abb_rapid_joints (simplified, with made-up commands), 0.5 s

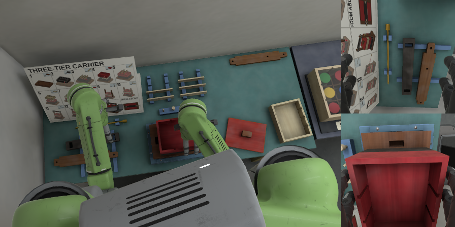R joints -26 -43 54 95 50 -134 -103, 310 -85 137, 0 0 -100, -100 1 0, 126, tips 19 -75 146, 18 73 147, -18 73 147, -18 -74 147. L joints 2 -32 58 87 59 -147 57, 391 210 173, 0 0 -100, -100 0 0, 126, tips 18 74 147, 18 -74 147, -18 -74 147, -18 74 147. Torso joints 835. Base. Camera 94 4 1235, 26 -3 -96, -15 -99 -1
T_ROB_R: MoveAbsJ [-26.0,-43.2,53.8,95.3,50.0,-134.3,-103.4], v10, fine, tool0;
T_ROB_R: g_MoveTo 126.1;
T_ROB_R: Set_thumb [18.6,-75.2,146.2];
T_ROB_R: Set_index [18.4,73.2,146.9];
T_ROB_R: Set_middle [-18.4,73.4,146.9];
T_ROB_R: Set_ring [-18.4,-74.4,146.5];
T_ROB_L: MoveAbsJ [2.2,-32.4,57.7,87.1,59.3,-147.0,57.3], v10, fine, tool0;
T_ROB_L: g_MoveTo 126.1;
T_ROB_L: Set_thumb [18.4,74.0,146.6];
T_ROB_L: Set_index [18.4,-74.0,146.6];
T_ROB_L: Set_middle [-18.4,-74.0,146.6];
T_ROB_L: Set_ring [-18.4,74.1,146.6];
Set_torso [834.6];
Set_base [0.0,0.0,0.0];

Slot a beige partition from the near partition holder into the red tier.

T_ROB_R: MoveAbsJ [-25.5,-43.6,67.4,88.2,59.3,-146.8,-94.5], v150, fine, tool0;
T_ROB_R: g_MoveTo 110.2;
T_ROB_R: Set_thumb [18.6,-60.7,146.3];
T_ROB_R: Set_index [18.4,62.8,146.1];
T_ROB_R: Set_middle [-18.4,62.0,146.2];
T_ROB_R: Set_ring [-18.4,-62.9,146.1];
T_ROB_L: MoveAbsJ [2.2,-32.3,57.6,86.9,59.3,-147.0,57.3], v10, fine, tool0;
T_ROB_L: Set_index [18.4,-74.1,146.5];
T_ROB_L: Set_middle [-18.4,-74.1,146.5];
